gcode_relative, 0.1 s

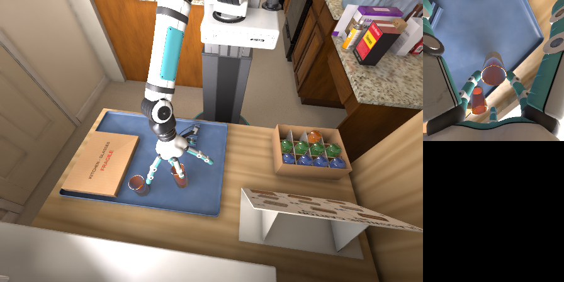R 685 -102 911, 21 20 -96, 96 -21 17, 158, tips 0 -118 127, 111 -36 129, 20 28 154, -69 95 129, -32 -10 154. Base. Camera 986 47 1552, -56 -6 -83, -14 99 2

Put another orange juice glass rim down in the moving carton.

G91 G1 X-1.4 Y1.5 Z-3.3
